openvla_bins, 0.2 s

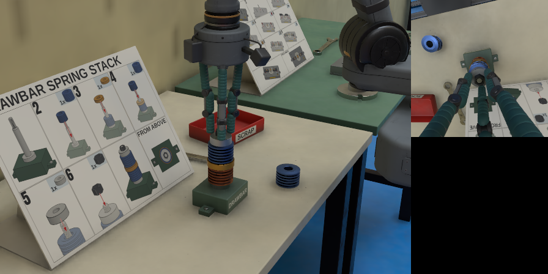R 29 -17 1179, 0 91 41, 2 41 -91, 29. Camera 631, 0 -91 -41

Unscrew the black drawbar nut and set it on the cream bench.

128 128 128 128 206 164 58
